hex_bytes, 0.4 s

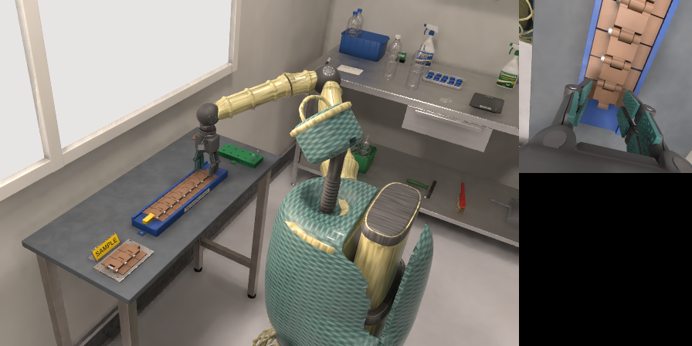R -118 1034 1580, 0 100 0, -88 0 48, 54. Base. Camera 1100, 5 55 83, 100 -9 0

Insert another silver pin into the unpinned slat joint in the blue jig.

66B76369D8445AF9F89C2800800800
